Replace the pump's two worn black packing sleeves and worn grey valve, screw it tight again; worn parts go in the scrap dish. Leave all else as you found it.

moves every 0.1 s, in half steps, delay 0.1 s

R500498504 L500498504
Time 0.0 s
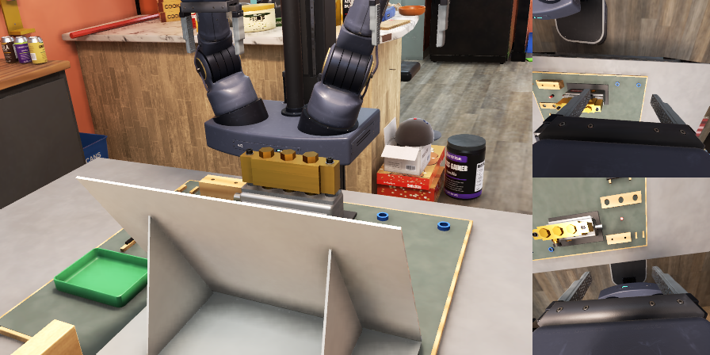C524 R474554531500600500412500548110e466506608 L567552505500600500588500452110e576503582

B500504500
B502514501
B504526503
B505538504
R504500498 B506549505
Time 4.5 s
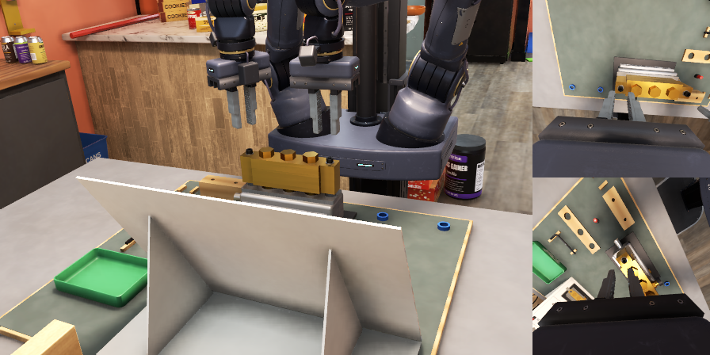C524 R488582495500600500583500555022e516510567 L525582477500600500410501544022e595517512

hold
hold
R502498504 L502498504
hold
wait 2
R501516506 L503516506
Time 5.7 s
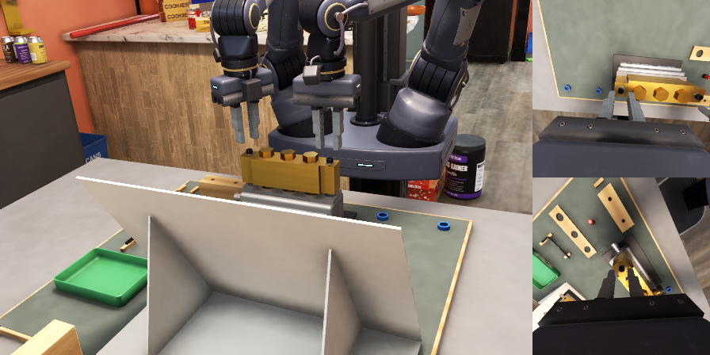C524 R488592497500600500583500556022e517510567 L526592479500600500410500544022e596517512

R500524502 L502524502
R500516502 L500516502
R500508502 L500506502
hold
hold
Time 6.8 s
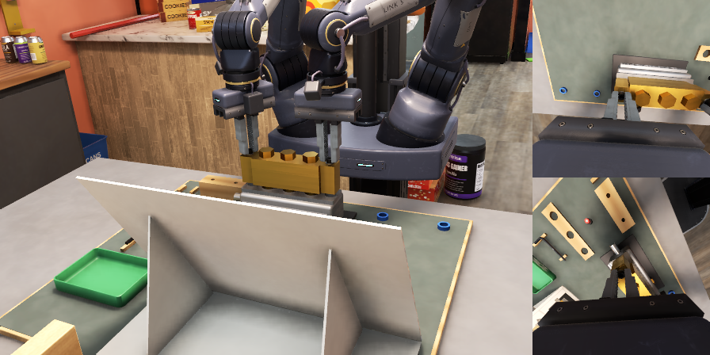C524 R488597497500600500583500556011e517511565 L526597479500600500410500544011e595518510

L500498504
R500498502500474500500 L500498504500474500500
R500498502500426500500 L500500504500426500500
R500498502500392500500 L500500504500392500500
R502498502500382500500 L500500504500384500500
R502498502500380500500 L500500504500380500500
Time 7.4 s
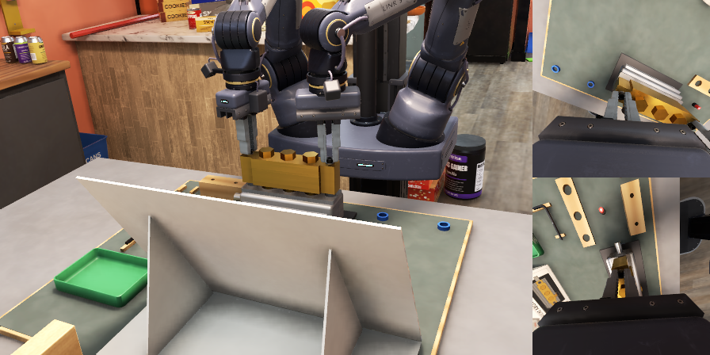C524 R488597497500600500549500587010e512510567 L526597479500600500400500499011e594516513

R502498504500384498500 L500500504500382500500
R502498504500384498500 L500500504500384500500
R502498504500382500500 L500500504500382500500
R502498504500384500500 L500500504500384500500
R502498504500380500500e472504501 L502500504500382500500
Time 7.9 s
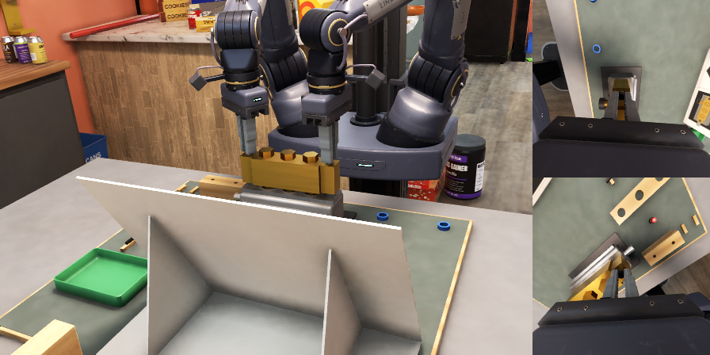C524 R488597497500600500442500582010e501509569 L526597479500600500458500409011e590513518

R501498506502382500500 L502500504500382500500
R501498506502384500500 L502500504500384500500
R499498506502382500500 L502500504500380500500
R499498506502384500500 L502500504500382500500
R499498506502380500500 L502500504500380500500
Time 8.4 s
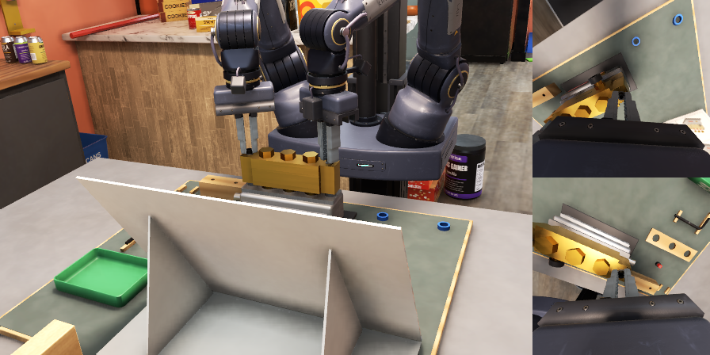C524 R489597497500600499401500484010e493509571 L526597479500600500563500422011e585510523

R499498506500382500500 L500500504500382500500
R497498506500382500500 L500500504500382500500
R497498506500382502500 L500500504500382500500
R498498504500384502500 L500500504500384500500
R498498504502384502500 L500500504500384500500
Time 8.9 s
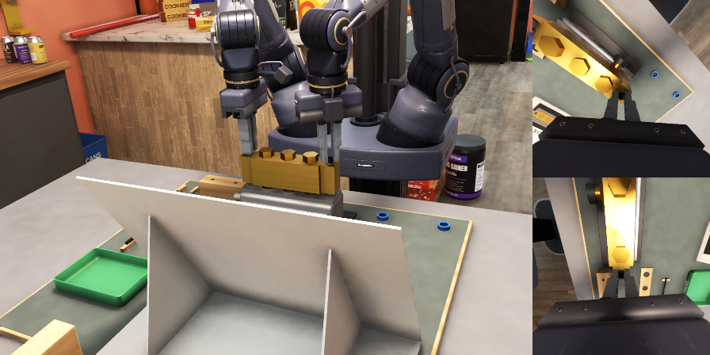C524 R489597497500600499473499404010e484512572 L526597479500600500597500524011e580509529

R498498504502382500500 L500500504500382500500
R498498504500382500500 L500500504500382500500
R498498502500384500500e480510498 L500500504500384500500
R498498502500382500500 L500500504500382500500
R498498502500408500500 L500500504500408500500
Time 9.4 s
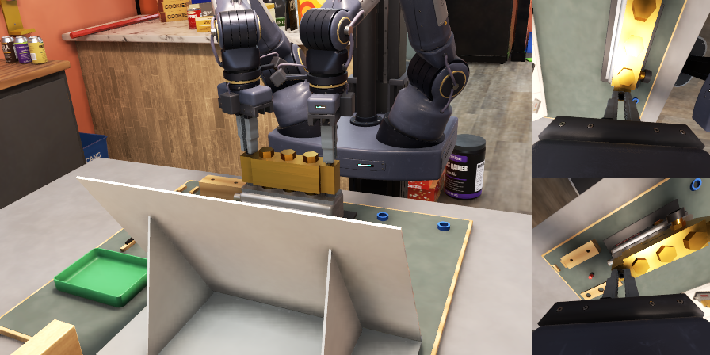C524 R489597497500600500574500433010e477514572 L527596479500600500521500598011e573508535

R498498502498456500500 L500500504500454500500
R498498502498490500500
hold
hold
R500498502500502500510 L500500504500502500510
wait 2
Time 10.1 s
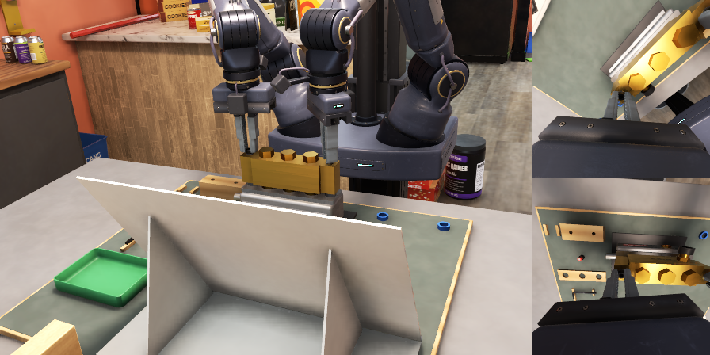C524 R489597497500600500595500469010e475516572 L526596479500600500479500598011e570508538

hold
hold
hold
R502500500500526500500 L502500500500526500500
R502500500500574500500 L502500500500574500500
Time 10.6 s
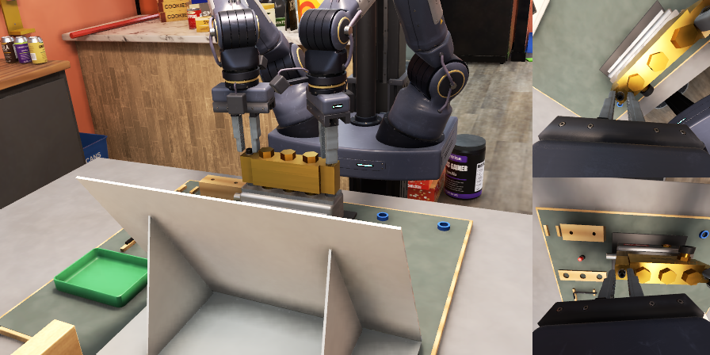C524 R488596498500600500595499469020e475516572 L526597479500600500479500598021e570508538

R502498502500608500500 L502498502500608500500
R502498502500614500500 L502498502500616500500
R502500502500616500500 L500498502500616500500
R500500502500620500500 L500498500500618500500
R500498502500618500500 L502498500500618500500
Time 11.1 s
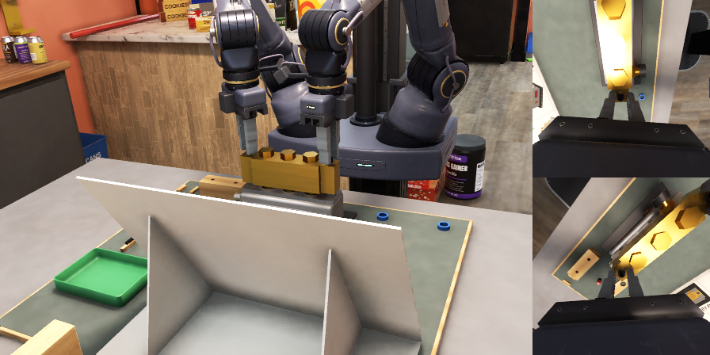C524 R488597497500600500521500402020e482512572 L526597479500600500574500567021e577508531

R502498502500616500500 L502500502502618500500
R502498502500618500500 L502500502502620500500
R502498502502616500500 L502498502500616500500
R502500502500616500500e533494491 L502498502500614500500
R500500500500618500500 L500498502500618500500
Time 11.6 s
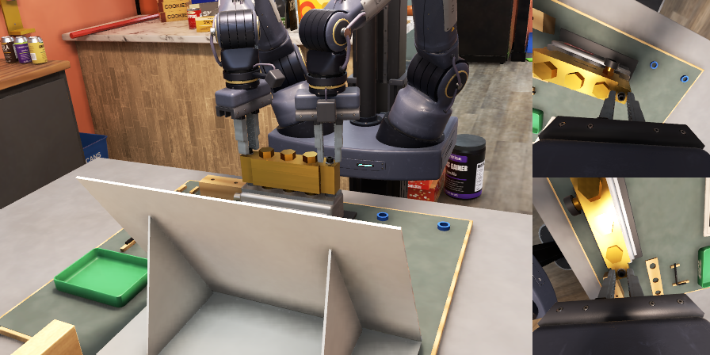C524 R488597497500600500422500438020e489510571 L526597479500600500593500463021e583510525

R500498502500620500500 L500500502500620500500
R502498502500618500500 L500500502500616500500
R502500502500616500500 L502500502500616500500
R500500502500618500500 L502498502500618500500
R500498502500618500500 L502498502500618500500
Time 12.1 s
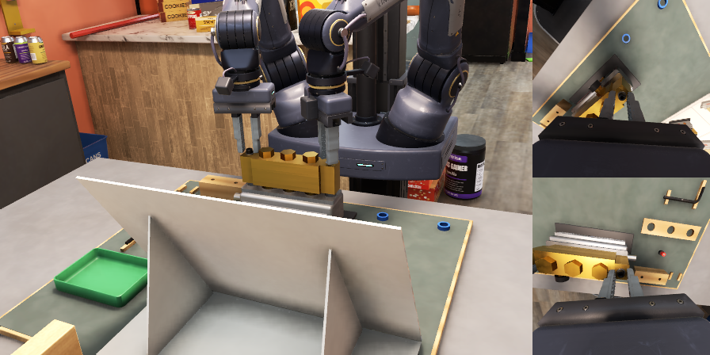C524 R488597497500600500406500534020e496509570 L526597479500600500518500402021e587512520

R502498502500618500500e539500492 L500500502500618500500
R502500502500618500500 L500500502500620500500
R500500502498616500500 L500498502500616500500
R500500502498618500500 L500498502500616500500
R502498502500616500500 L500498502500616500500
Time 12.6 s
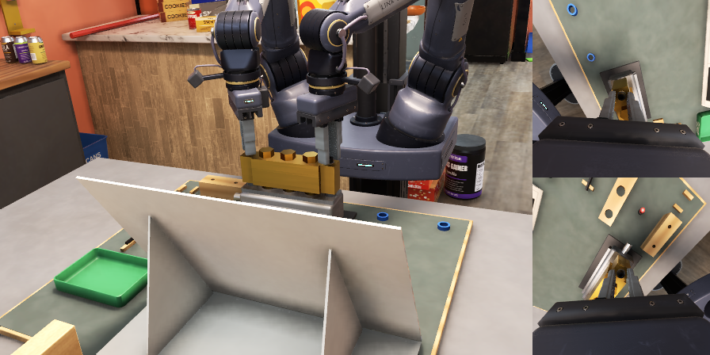C524 R488597497500600500490500599020e506509568 L526597479500600500419500442021e592515515

R502498502500616500500 L502500502500618500500
R500500502500616500500 L502500502500616500500
R500500502500590500500 L500500502500590500500
R500498502500544500500 L500498502500544500500
hold
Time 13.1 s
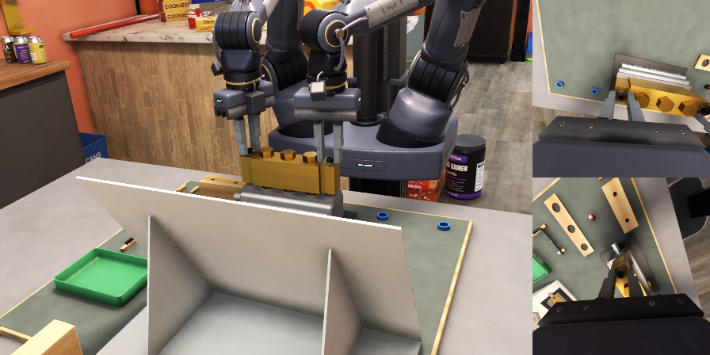C524 R489597497500600500580500560020e516510566 L526597479500600500408500540021e595518510

hold
hold
R500498502500500500480 L500500502500500502480
hold
L502498502500500500500
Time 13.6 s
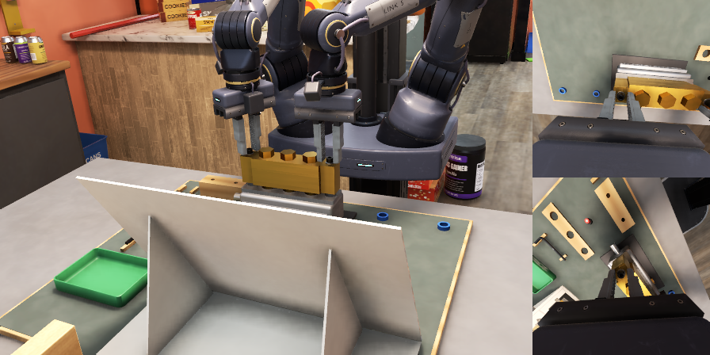C524 R489597497500600500583500555020e516511566 L526597479500600500410500544021e596519510

hold
L500498502
hold
R500500502500472500500e498500498 L500498502500474500500
R500500502500426500500 L500498502500426500500
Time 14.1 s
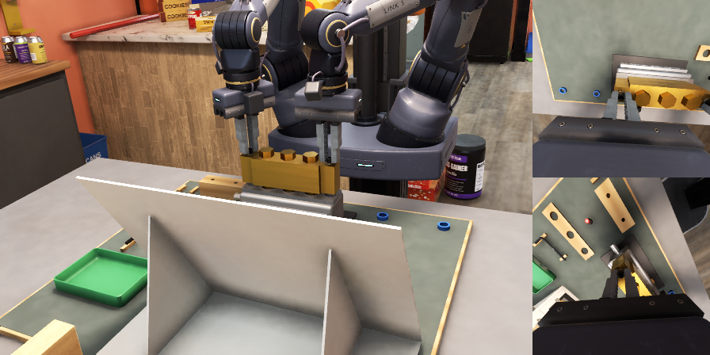C524 R488597497500600500582500557011e516511566 L526597479500600500409500542012e596519510

R500500502500392500500 L500498502500392500500
R500500502500384500500 L500498502500382500500
R500500502500382500500 L500498502500382500500
R502500502500384498500 L500498502500384500500
R502500504500384498500 L502498502500384500500
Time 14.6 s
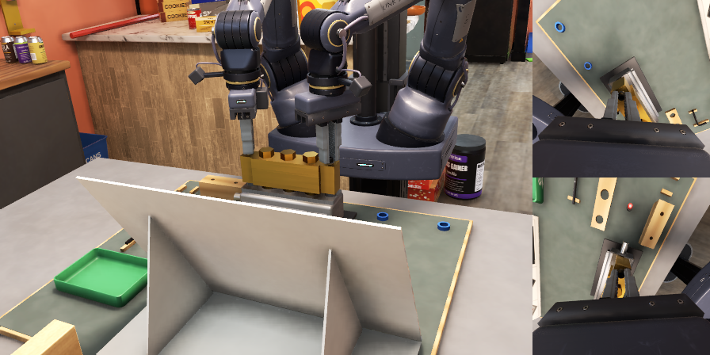C524 R488597497500600500494500600011e508509568 L526597479500600500417500445012e592515514

R502500504500384500500 L502498502500384500500
R502500504500382500500 L502498502500382500500
R502500504500382500500 L502498504500382498500
R500500504500382500500 L502498504500382498500
R500500504500384500500 L502498504500382500500
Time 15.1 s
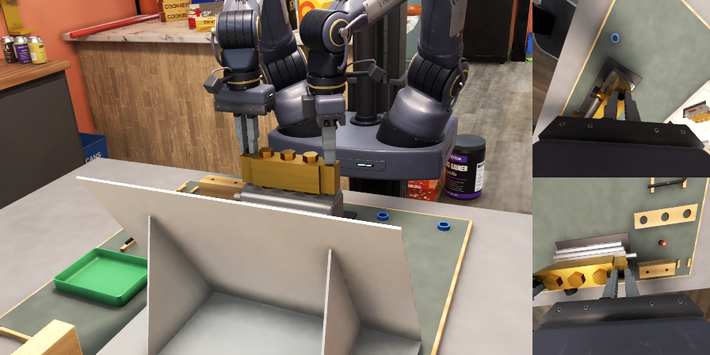C524 R488597497500600500404500528011e495509570 L526597479500600500524500403012e587511521

R500500504502382500500 L502498504500382500500
R500500504502382500500 L502498504500384500500
R500500504500384500500e476508500 L502498504502384500500
R500500504500380500500 L501498506502380500500
R500500504500384500500 L501498506500382500500
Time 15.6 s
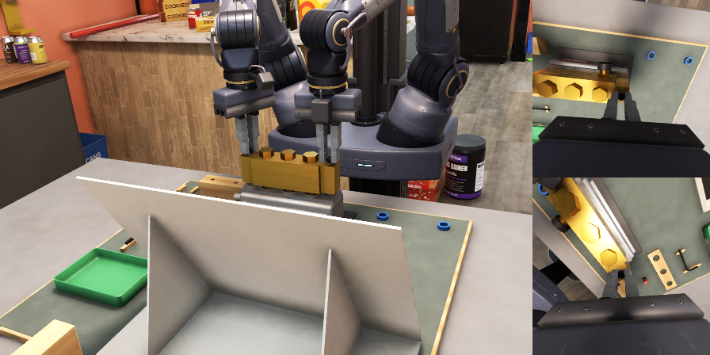C524 R489597497500600500425500434011e489510571 L526597478500600500595500468012e583510525

R500500504500382500500 L501498506500382500500
R500500504500384500500 L499498506502384500500
R500500504500382502500 L499498506502382500500
R500500504500382502500 L499498506500384500500
R500500504500384500500 L499498506500386500500
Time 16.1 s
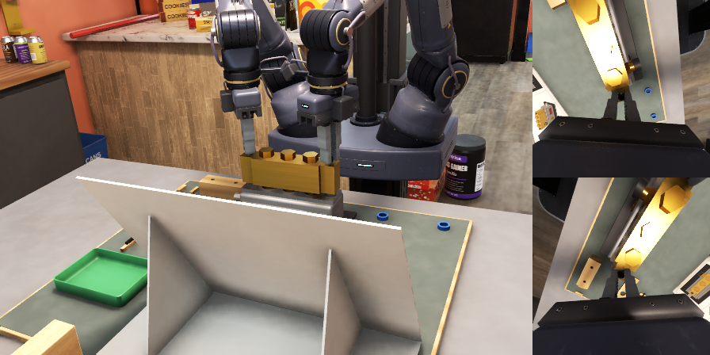C524 R489597497500600500528500404011e481513572 L527597478500600500569500572012e577508531

R500500502500384500500 L499498506500384500500
R500500502500384500500 L498498504500382500500
R500500502500408500500 L498498504500408500500
R500500502500454500500 L498498504500456500500
hold
